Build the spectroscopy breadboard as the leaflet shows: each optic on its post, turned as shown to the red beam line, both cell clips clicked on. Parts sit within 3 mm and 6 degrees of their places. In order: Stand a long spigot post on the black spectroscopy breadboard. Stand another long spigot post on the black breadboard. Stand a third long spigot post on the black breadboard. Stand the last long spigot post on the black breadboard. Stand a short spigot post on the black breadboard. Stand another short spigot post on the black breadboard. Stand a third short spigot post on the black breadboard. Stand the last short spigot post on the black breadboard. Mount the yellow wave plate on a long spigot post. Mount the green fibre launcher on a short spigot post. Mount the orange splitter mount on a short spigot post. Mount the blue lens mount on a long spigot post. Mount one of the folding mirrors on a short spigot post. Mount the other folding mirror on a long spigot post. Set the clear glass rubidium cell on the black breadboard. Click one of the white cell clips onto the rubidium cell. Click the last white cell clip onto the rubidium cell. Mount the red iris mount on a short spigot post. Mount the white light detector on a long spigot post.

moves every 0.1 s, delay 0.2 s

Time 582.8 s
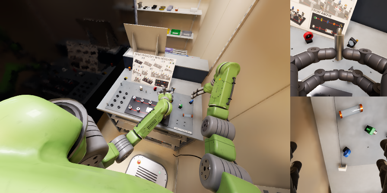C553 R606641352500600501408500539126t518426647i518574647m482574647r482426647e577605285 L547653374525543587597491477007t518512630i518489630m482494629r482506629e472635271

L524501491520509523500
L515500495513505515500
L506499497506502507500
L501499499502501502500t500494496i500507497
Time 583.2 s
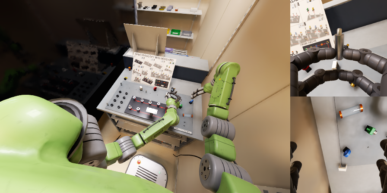C553 R606641352500600501408500539126t518426647i518574647m482574647r482426647e577605285 L559653370527523594586538466007t518512630i518489630m482494629r482506629e476637271

hold
hold
hold
hold
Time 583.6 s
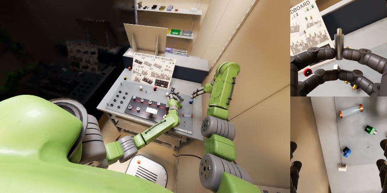C553 R606641352500600501408500539126t518426647i518574647m482574647r482426647e577605285 L561653370528521594584543466007t518512630i518489630m482494629r482506629e477637272

L498499500
L497500500
hold
hold
hold
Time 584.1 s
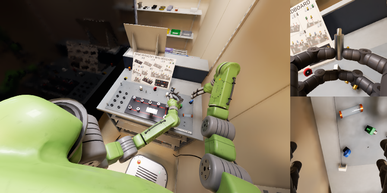C553 R606641352500600501408500539126t518426647i518574647m482574647r482426647e577605285 L560653370528521594584543466007t518512630i518489630m482494629r482506629e476637271

R494496501500502501500t500505500i500495500m500495500r500505500
R487492505501505503500t500511500i500489500m500489500r500511500e498491504 Le501501501
R475484512502510507500t500511500i500489500m500489500r500511500e496483507 Le501502501
R464479517502515510500t500509499i500489499m500489499r500511499e495478510 Le501502501
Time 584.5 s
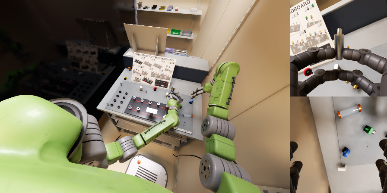C553 R604640353498600501409498542120t518432647i518568647m482568647r482432647e577603285 L560654370528521594584543466007t518512630i518489630m482494629r482506629e476637271

R456478522501519513500t500507500i500489500m500489500r500511500e493477512 Le501502501
R451481524501520514500t500505500i500489500m500489500r500511500e492480513 Le501502501
R453487523500519514500t500506500i500488500m500488500r500512500e492489512
R458493520500517513500t500507500i500489500m500489500r500511500
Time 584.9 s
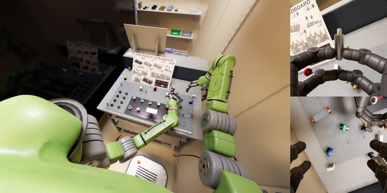C553 R587633363482598505424483563095t518443647i518554647m482554647r482446647e574595290 L560654370528521594584543466007t518512630i518489630m482494629r482506629e476639271

R470498513500512510500t500508500i500489500m500489500r500511500
R481499508500507506500t500508500i500488500m500488500r500512500
R491500502500503503500t500509500i500488500m500488500r500512500 L500499499
R497499500t500509500i500488500m500488500r500512500
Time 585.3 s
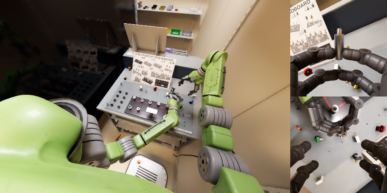C553 R573630369470595508440474576072t518452647i518540647m482540647r482460647e571594293 L560653370528521594584543466007t518512630i518489630m482494629r482506629e476639271

Rt500509500i500488500m500488500r500512500
Rt500511500i500488500m500488500r500512500
Rt500512500i500494500m500494500r500506500
Rt500512500i500495500m500495500r500505500
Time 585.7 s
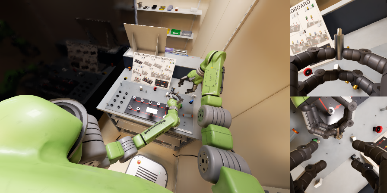C553 R572630370469595509441474576046t518464647i518526647m482526647r482474647e571595293 L560653370528521594584543466007t518512630i518489630m482494629r482506629e476639271

Rt500509500i500499500m500499500r500501500
R498499498t500505498i500488497m500488497r500512497
Rt500502500i500498500m500499500r500501500
Rt500503499i500496499m500496499r500504499
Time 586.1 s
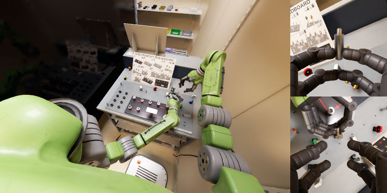C553 R572630370469595509441474576027t518477646i518520646m482520646r482480646e571595293 L560653370528521594584543466007t518512630i518489630m482494629r482506629e476639271

Rt500510498i500490496m500490496r500510496
Rt500502501i500503501m500503501r500497501
R498504500
R495512501499500499500
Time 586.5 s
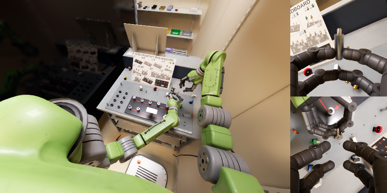C553 R572630370469595509441474576013t518483645i518512644m482512644r482488644e571595293 L560653370528521594584543466007t518512630i518489630m482494629r482506629e476639271

R492518502499500498500t500499500
R492519501m500501500r500499500
R493518500i500501500
R494515499
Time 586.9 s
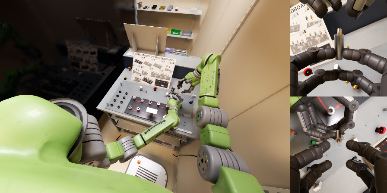C553 R570637371471595508440475576024t518480647i518520647m482520647r482480647e569598294 L560653370528521594584543466007t518512630i518489630m482494629r482506629e476639271

R496511499
R497508499
R498505499
R498502499
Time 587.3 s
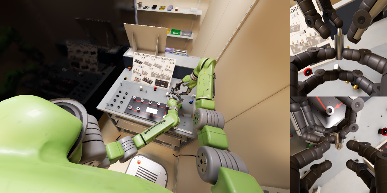C553 R568643371471595508440475576025t518480647i518520647m482520647r482480647e568601293 L560653370528521594584543466007t518512630i518489630m482494629r482506629e476639271

R499501499
hold
hold
hold
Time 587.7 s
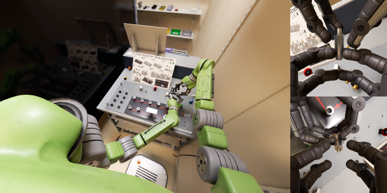C553 R568643371471595508440475576025t518480647i518520647m482520647r482480647e568602293 L560653370528521594584543466007t518512630i518489630m482494629r482506629e476639271

Rt500505500i500494500m500495500r500505500
hold
Rt500505500i500494500m500495500r500505500
Rt500505500i500494500m500495500r500505500
Rt500505500m500495500r500505500
Rt500503499i500494498m500494498r500506498
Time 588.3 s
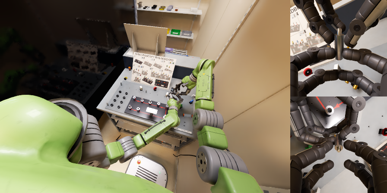C553 R568643371471595508440475576013t518485646i518515647m482515647r482485647e568602293 L560653370528521594584543466007t518512630i518489630m482494629r482506629e476639271

Rt500506497i500489495m500491496r500509496
Rt500507496i500486494m500490495r500510495
Rt500508496
Rt500509496i500486494m500493497r500507497
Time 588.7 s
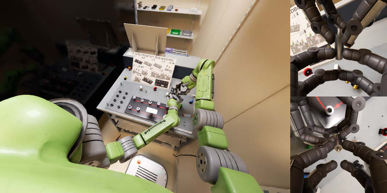C553 R568643371471595508440475576008t518488646i518512647m482507644r482493644e568602293 L560653370528521594584543466007t518512630i518489630m482494629r482506629e476639271

Rm500493497r500507497e501500501 L499499499e501493501
Ri500486494m500492497r500508497
Ri500485494
Rt500510497
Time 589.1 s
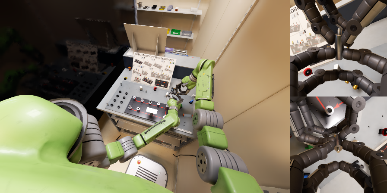C553 R568644371471595508440475576008t518488646i518512646m482506644r482494644e568603293 L560654370528521594584543466007t518512630i518489630m482494629r482506629e476638271

Rt500510496 Lt500497498i500504498m500504498r500497498
Lt500499500i500501500m500501500r500499500
Lt500501500i500499500m500499500r500501500
Lt500502500i500498500m500498500r500502500
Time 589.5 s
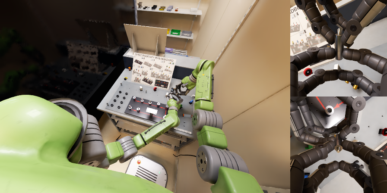C553 R568645371471595508441475576007t518489646i518512647m482506644r482494644e568603293 L560654370528521594584543466008t518512630i518488630m482494630r482507629e476638271

Lt500502499i500498499m500498499r500502499
Lt500503500i500497500m500497500r500503500
Lt500507500i500493500m500489500r500510500
Lt500505500i500495500m500489501r500510501
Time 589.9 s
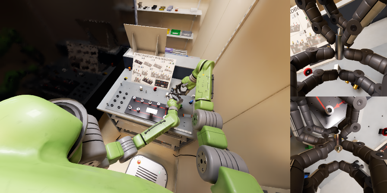C553 R568645371471595508440475576007t518489646i518512647m482506644r482494644e568603293 L560654370528521594584543466013t518515630i518486630m482492629r482509629e476638271

Lt500502500
Li500499500
hold
hold
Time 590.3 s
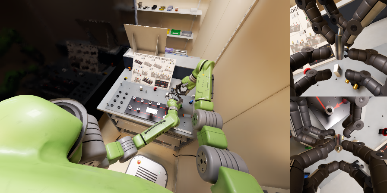C553 R568645371471595508440475576007t518489646i518512647m482506644r482494644e568603293 L560654370528521594584543466022t518519630i518481630m482481630r482519630e476638271

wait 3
L499499498
L499499497
L498498496
L497498493
L496497489
L495496484
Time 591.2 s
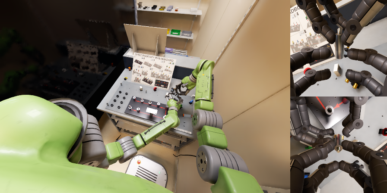C553 R568645371471595508440475576007t518489646i518512647m482506644r482494644e568603293 L560654369528521594584543466022t518519630i518481630m482481630r482519630e475638271

L494495479
L494494478
L494494478
L494496481
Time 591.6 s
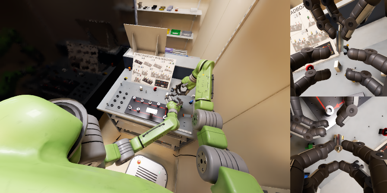C553 R568645371471595508440475576007t518489646i518512647m482506644r482494644e568603293 L558652362528521594584543466022t518519630i518481630m482481630r482519630e471638267

L495497485
L497497491
hold
hold
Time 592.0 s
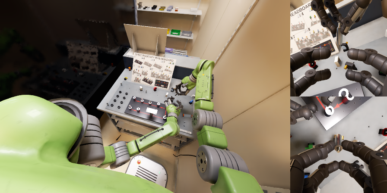C553 R568645371471595508440475576007t518489646i518512647m482506644r482494644e568603293 L556651355528521594584543466022t518519630i518481630m482481630r482519630e467638265

hold
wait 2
L500499498
hold
hold
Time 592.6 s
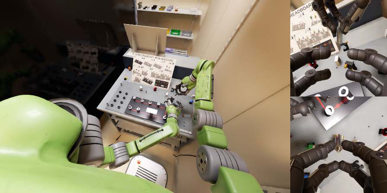C553 R568645371471595508440475576007t518489646i518512647m482506644r482494644e568603293 L556651355528521594584543466022t518519630i518481630m482481630r482519630e467638265

hold
Re501503502 L498498494e498507499
L496497488e495507497
L494496480e491504495
L493493477e489499495
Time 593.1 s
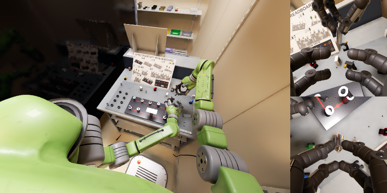C553 R568643371471595508440475576007t518489646i518512647m482506644r482494644e568603293 L555649353528521594584543466022t518519630i518481630m482481630r482519630e466639264

L494495479e491499496
L496496486e494499498
L498498493e498500499
Le500500500
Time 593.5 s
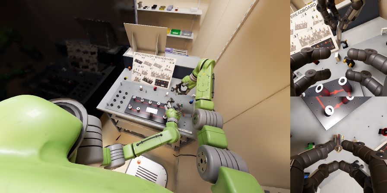C553 R568643371471595508440475576007t518489646i518512647m482506644r482494644e568602294 L553647345528521594584543466022t518519630i518481630m482481630r482519630e462638262

L500500499
hold
Lt500500501i500499501m500499501r500501501
Lt500506507i500493507m500493507r500507507
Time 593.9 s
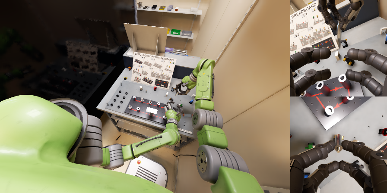C553 R568643371471595508440475576007t518489646i518512647m482506644r482494644e568602293 L553647344528521594584543466022t518519630i518481630m482481630r482519630e462638262

Lt500521514i500477515m500477515r500523515
Lt500539516i500458516m500458516r500542516
Lt500544509i500454509m500455509r500546509
Lt500529502m500469501
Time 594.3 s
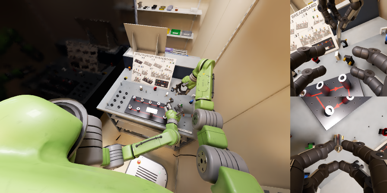C553 R568643371471595508440475576007t518489646i518512647m482506644r482494644e568602294 L553647344528521594584543466067t518541645i518458646m482458646r482542646e462638262

Lt500517498i500485498m500485498r500515498
hold
hold
L499499501498500499500
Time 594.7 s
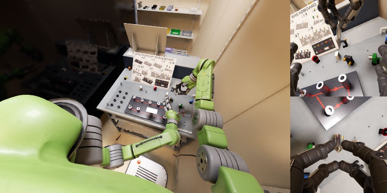C553 R568643371471595508440475576007t518489646i518512647m482506644r482494644e568602293 L553647344528521594584543466126t518573647i518427647m482426647r482573647e462638262

L499499505495499498500
L498498513490498496500
L496497520485497495500
R499498499 L492497527482496494500
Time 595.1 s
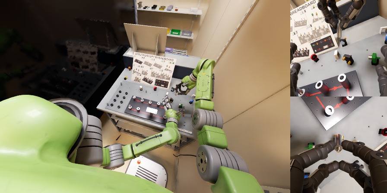C553 R568643371471595508440475576007t518489646i518512647m482506644r482494644e568602294 L552647347527527592585538464126t518575647i518426647m482426647r482574647e463638263

L487496533481495493500
L478496538480494493500
L470495542480493493500
L459495545480492494500
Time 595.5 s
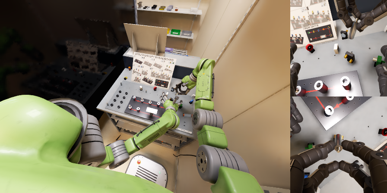C553 R568643371471595508440475576007t518489646i518512647m482506644r482494644e568602294 L547647361525548584591519462126t518575647i518426647m482426647r482574647e468634267

L449495545480492495500
L437495542480491495500
L429495537480490496500
L422495528480489497500
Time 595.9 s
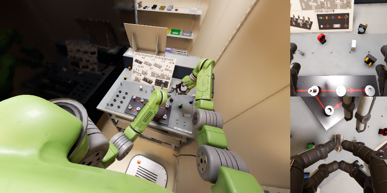C553 R568643371471595508440475576007t518489646i518512647m482506644r482494644e568602293 L526646379521569569595502470126t518575647i518426647m482426647r482574647e471629277

R500499498 L418495520481489497500
L417495509481488498500
L419495499481488499500
L423495488481487500500
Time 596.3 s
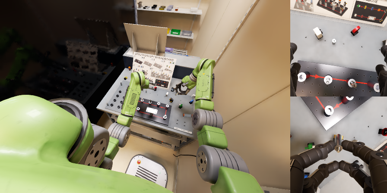C553 R568643371471595508440475576007t518489646i518512647m482506644r482494644e568602293 L493645388516585551599490486126t518575647i518426647m482426647r482574647e466623287

L428496480481487501500
L435498473481487502500
R499499498 L441500469481486503500
R493499497501497499500 L447511464481486504500
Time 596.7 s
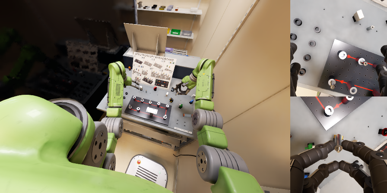C553 R568643371471595508440475576007t518489646i518512647m482506644r482494644e568602293 L463643380510595529599488506126t518575647i518426647m482426647r482574647e459615291

R483499495503492498500 L453523463482487504500
R467499492506485496500 L463536467485489504500
R451498489508478495500 L474543475488491504500
R439497487509473493500 L485537484492495504500
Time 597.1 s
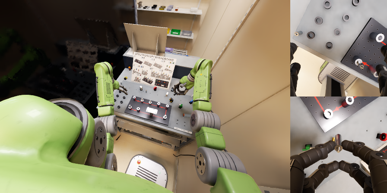C553 R561643370473596509431474568007t518489646i518512647m482506644r482494644e564605291 L443651366504600507596495526126t518575647i518426647m482426647r482574647e455612289

R433497486510470492500 L493524492
R431497484510468492500 L498511496
R431498483509468491500 L501504498500499501500
R431499483508468491500
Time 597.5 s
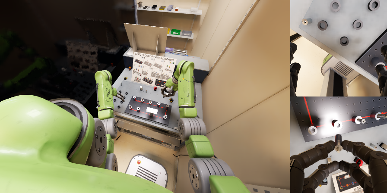C553 R534642365479597513408476530007t518489646i518512647m482506644r482494644e550611285 L439663362500600500595500530126t518574647i518426647m482426647r482574647e455616288

R431502482508468491500 L501499498500500500500
R432513482507469491500
R434527483506470491500
R445539485505475492500
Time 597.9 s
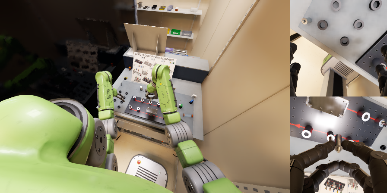C553 R505644358486598516402489483007t518489646i518512647m482506644r482494644e534613280 L439663362500600500595500531126t518574647i518426647m482426647r482574647e455616288

R459544488504481495500
R477537492503489498500
R491524496502495499500
R499511498
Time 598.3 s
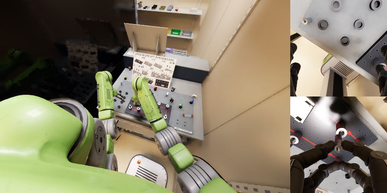C553 R487661354491598518411500455007t518489646i518512647m482506644r482494644e526619276 L439663362500600500595500531126t518574647i518426647m482426647r482574647e456616288

L501499499
hold
hold
hold
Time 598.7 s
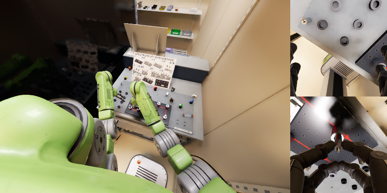C553 R486664354491598518411500454007t518489646i518512647m482506644r482494644e526620275 L439663362500600500595500531126t518574647i518426647m482426647r482574647e455616288

hold
R502499499
R503499499 L502498498
hold
hold
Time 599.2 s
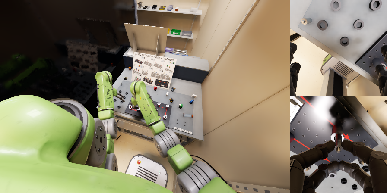C553 R487664354491598518411500454007t518489646i518512647m482506644r482494644e526620275 L439663362500600500595500531126t518574647i518426647m482426647r482574647e455616288

hold
hold
R500499500
R499500502
R499501502501500501500
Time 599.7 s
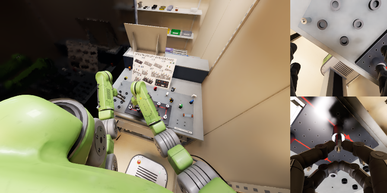C553 R487664354491598518411500454007t518489646i518512647m482506644r482494644e526620275 L440663362500600500595500531126t518574647i518426647m482426647r482574647e455616288

R499501501
R500502500
R500503500
R501504499
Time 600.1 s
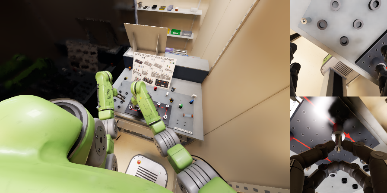C553 R486665355490598519411500454007t518489646i518512647m482506644r482494644e526620275 L440663362500600500595500531126t518574647i518426647m482426647r482574647e455616288

R501504499
R501504498
R500504498
R500504498
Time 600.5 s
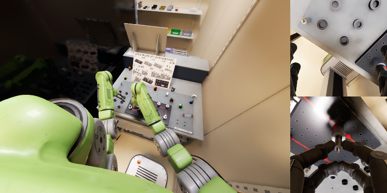C553 R486667355490598519411500454007t518489646i518512647m482506644r482494644e526620275 L440663362500600500595500531126t518574647i518426647m482426647r482574647e455616288

R500504499
R501504499
R501503499
R501502498
